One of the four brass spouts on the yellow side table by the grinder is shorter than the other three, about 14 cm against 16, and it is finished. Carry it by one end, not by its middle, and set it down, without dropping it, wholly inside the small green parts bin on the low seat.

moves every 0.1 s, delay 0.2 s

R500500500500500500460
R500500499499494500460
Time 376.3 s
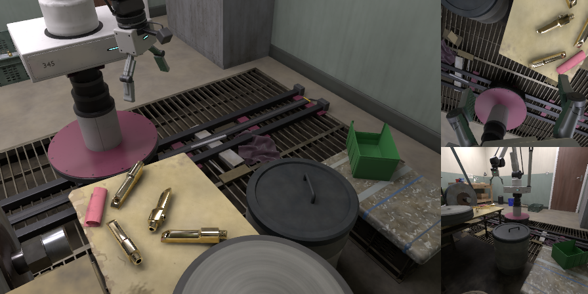C540 R453606440508600502455506411126e397463511

R501500497497486500460
R501500494495473501460
R502501491493461502460
R502501489491451504466
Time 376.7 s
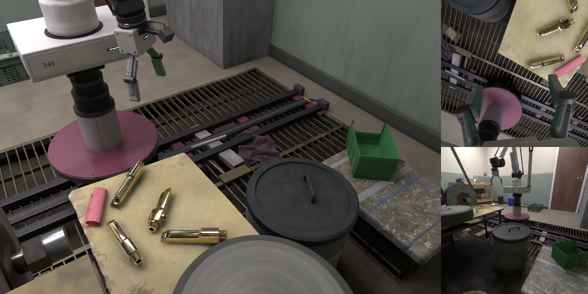C540 R453606439507600501469503405091e397463511

R502501487490445505500
R502501487489442507500
R503501487489440509500
R503501487489440511500
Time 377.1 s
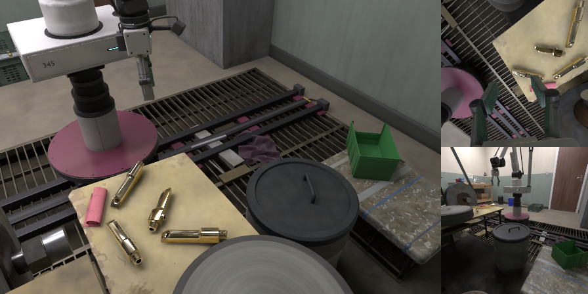C540 R454606434504600493531492405057e399463510

R503501487489440512500
R502501486490440514500
R502501487491440516500
R503500486491441518500
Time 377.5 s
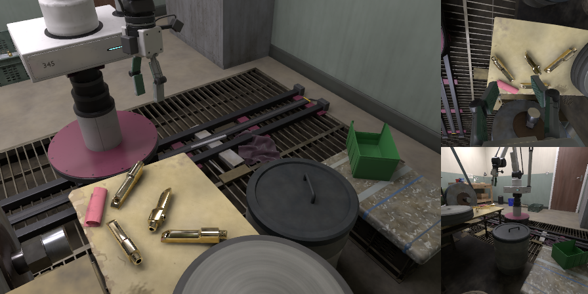C540 R455607430499598481587491452057e401464511

R502500487492442520500
R503500487492442521500
R503501487493443523500
R503501487494443524500
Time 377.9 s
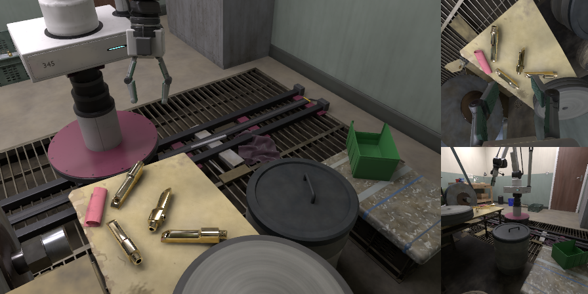C540 R456607425495595469597512521057e403465510

R502501487495444526500
R502500487496444527500
R503500487496445528500
R503501487498445528500
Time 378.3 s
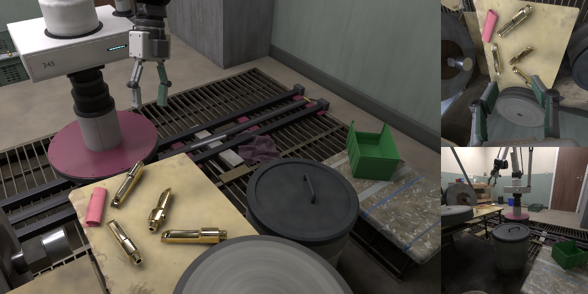C540 R457607420492591458554539574057e406466509

R503501487500445529500
R502501487502445530500
R503501487503445530500
R503501487504446529500
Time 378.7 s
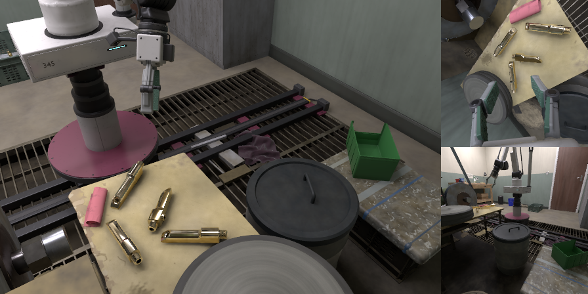C540 R458607416492587452482546587057e408467507

R503501487505446529500
R503501488505448528500
R503501489504452527500
R502501491503460522500
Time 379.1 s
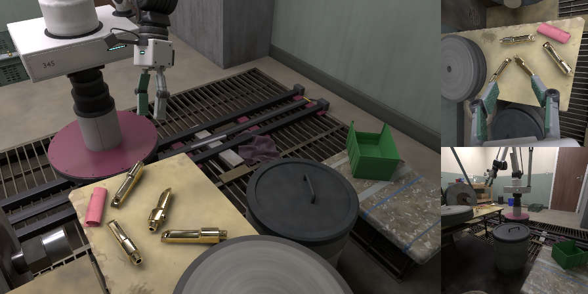C540 R459608411492587452420524555057e408469505

R502501493502469517500
R501500495501480511500
hold
R500500499500496502500
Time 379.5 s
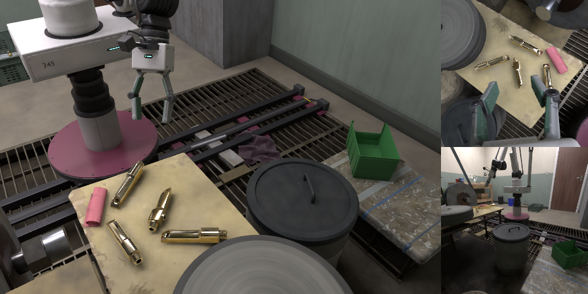C540 R459608409492587451402502518057e409470503

hold
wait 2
R500501500
R500506500e500506500
R500513500e499513500
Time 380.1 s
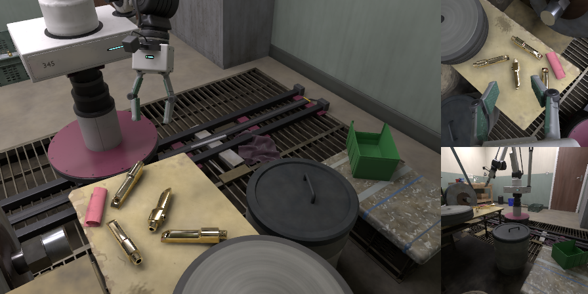C540 R459608408493587451401500515057e409470503

R500520500e500521500
R500526500e500526500
R500532500e502529497
R500531500e502528497
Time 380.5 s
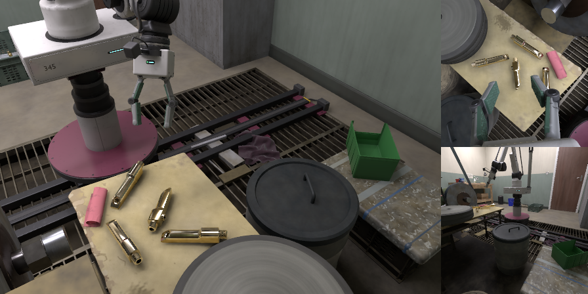C540 R459613408493587451401500515057e409476503

R500528500e501526498
R500525500e500525500
R500524500e499525501
R500526500e500526500
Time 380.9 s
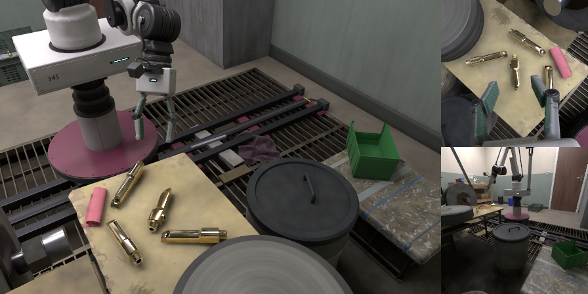C540 R459624408493587451401500515058e410485502

R500525500e499525501
R500525500e500525500
R500524500e499525501
R500525500e499526501
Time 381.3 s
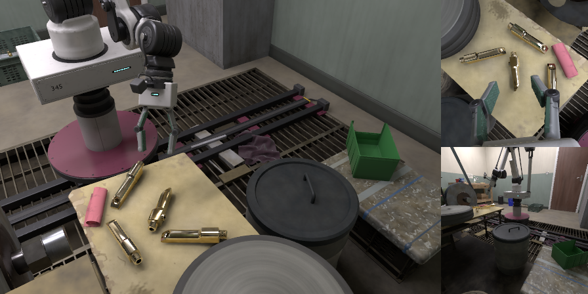C540 R459634408493587451401500515058e410494502

R500527500e500526500
R500525500e500525499
R500524500e500525500
R500522500e498525503
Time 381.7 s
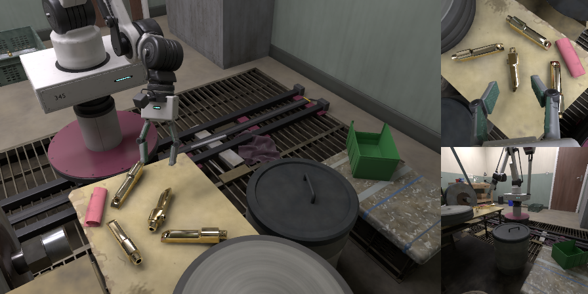C540 R459643408493587451401500515057e410503502

R500519500e497522504
R500512500e497515503
hold
hold
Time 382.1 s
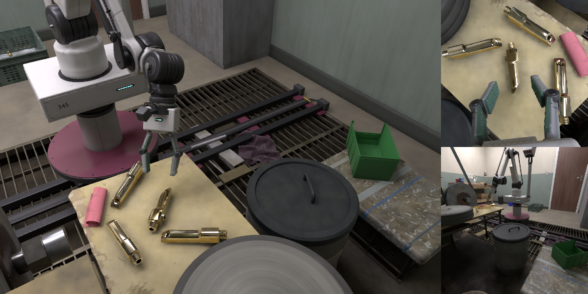C540 R459649408493587451401500515058e409511503

hold
R501511499
R502521498501501500500
R503532497
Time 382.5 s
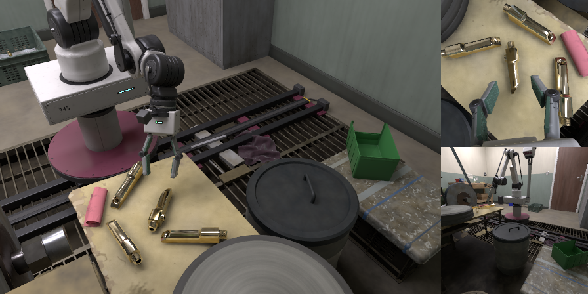C540 R459650408493587451401500515057e409512503

R502537498
R501535499
R501530499
R501523500
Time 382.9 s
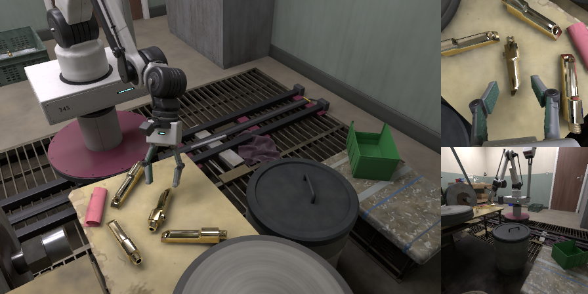C540 R460661407492587452401500516057e416518496

R500518500
R500510500
R500505500
hold
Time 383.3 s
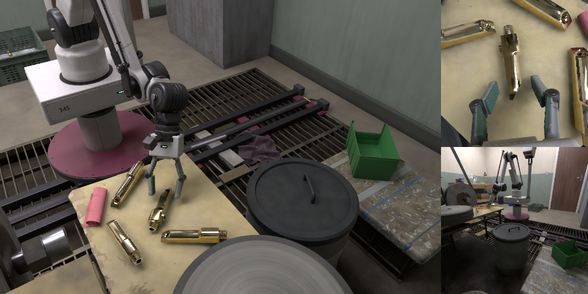C540 R460669407492587452401500516058e419522492

R500501500500500500460
R500500500500500500460
R500500500500500500460
R500500500500500500460
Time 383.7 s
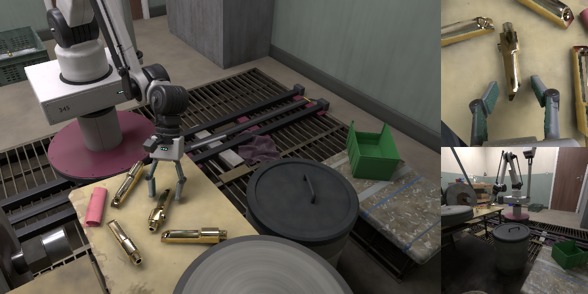C540 R460669407492587452401500516050e419523491

R500500500500500500469
hold
R500499500
R500491500
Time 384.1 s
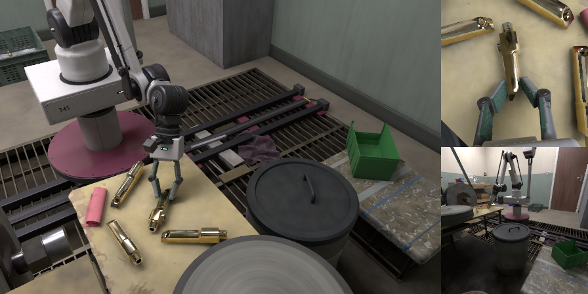C540 R460669407492587452401500516025e419523491

R500482500
R499468500
R500458500
R500453500
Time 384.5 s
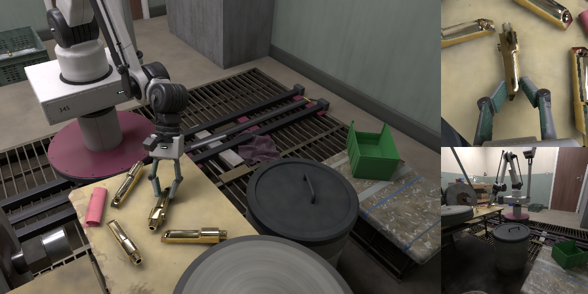C540 R460666407492588452401500516025e416520494

R500454500
R500461500
R500470500
R500483500
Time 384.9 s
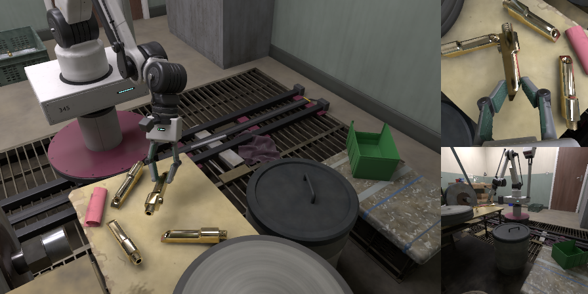C540 R460650407492588453401500516025e409512503

R500492500
hold
hold
hold
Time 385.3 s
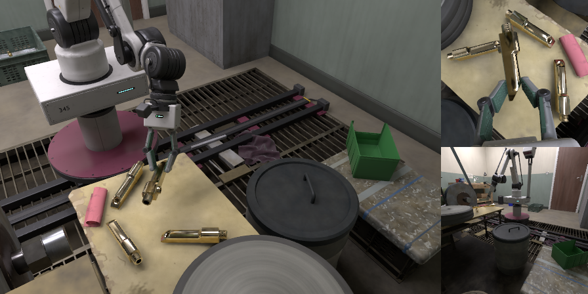C540 R460644407492587452401500516025e407510506

hold
B500504500
B500511500
R500499501499500500500 B500519500
B500526500
B500534500
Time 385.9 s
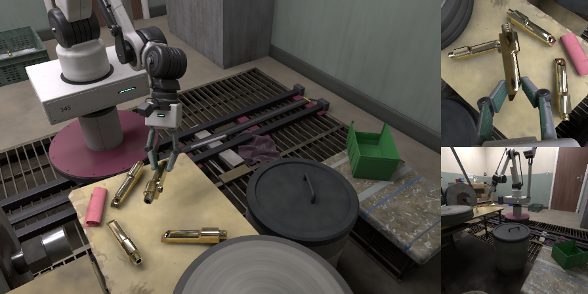C540 R463644409492588452401500516025e410510508

B500541500
B500547500
B500552500
B500557500
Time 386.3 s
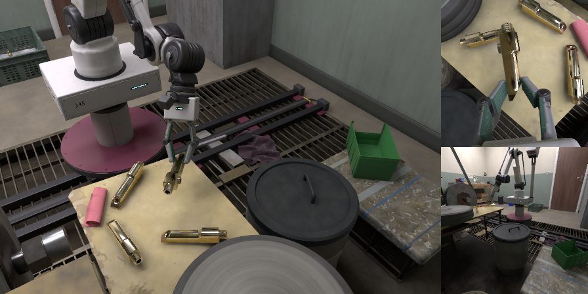C540 R478644419493587452401500516025e424510517

B500562500
R500500500 B500566500
B500568500
B500570500
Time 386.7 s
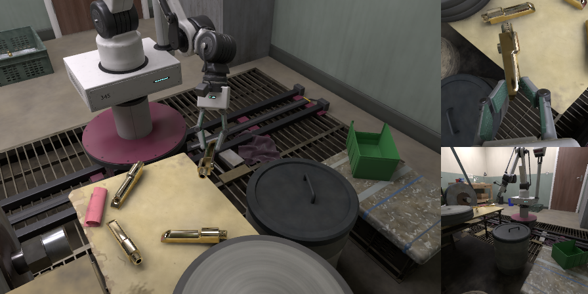C540 R497644431492587452401500516025e447510532

R500499500 B500572500
B500572500
B501571499
B501570499
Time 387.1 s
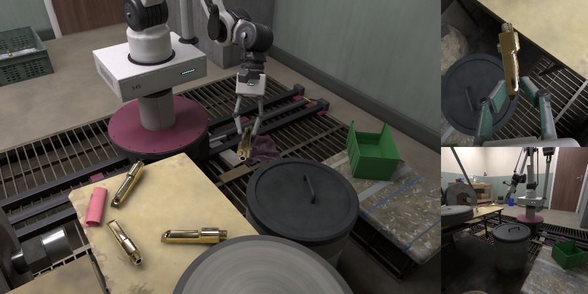C540 R523644448492587452401500516025e473510548

B499568500
B499565500
B501562500
B501557500
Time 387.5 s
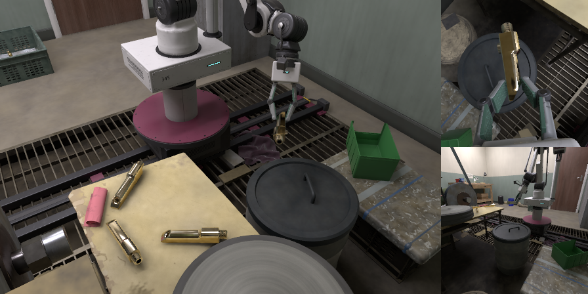C540 R548644464492587452401500516025e497510564

B500552500
B499546500
B500539500
B501532500
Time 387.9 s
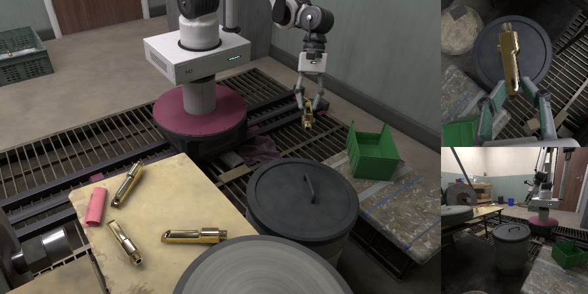C540 R568644477492587452401500516025e517510577

B500525500
B499518500
B500510500
hold
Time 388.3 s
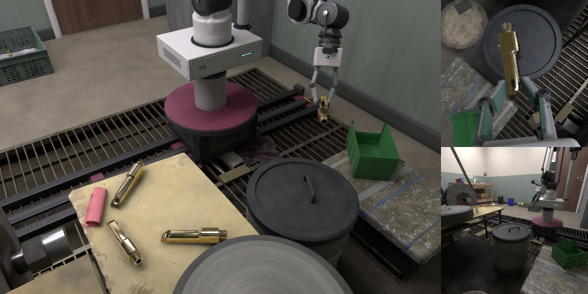C540 R579644484492587452401500516025e526510583

hold
hold
hold
hold
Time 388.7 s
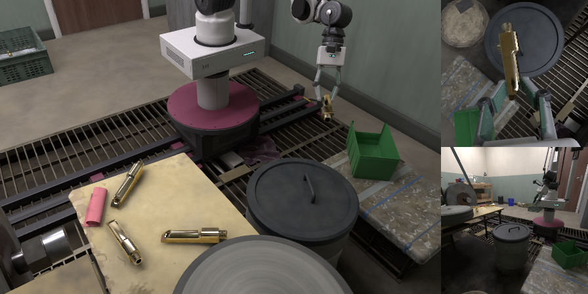C540 R580644485492587452401500516025e527510583

R509503506
R519507513499498500500
R533512522499497500500
R542515528500496500500
R550518533500496500500
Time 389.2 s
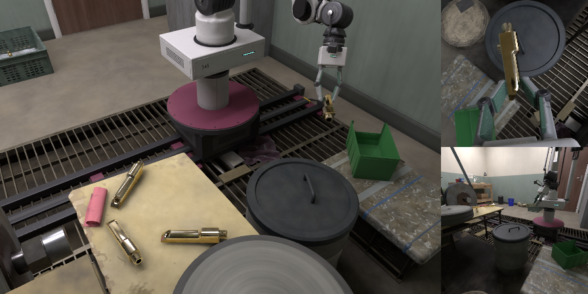C540 R584646487493587451401500515025e530511583

R553520535500496500500
R554521535500496500500
R553523535500496500500
R553525535500495500500
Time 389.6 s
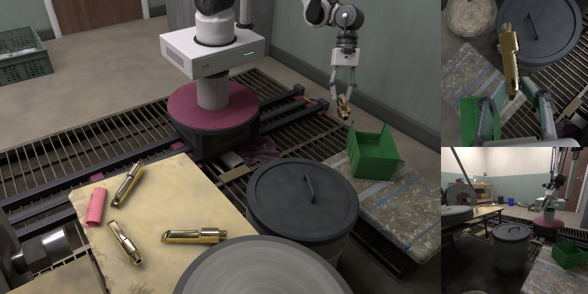C540 R602652499495587451401500510025e541515584

R552526535500495500500
R551528534500496500500
R550531534500496499500
R549534533500496499500
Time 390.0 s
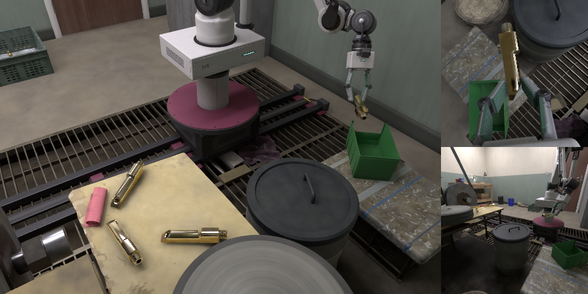C540 R622663512497587451400499504025e554523586

R547536532500495500500
R545540530500495500500
R543542529499496500500
R539544526499496499500
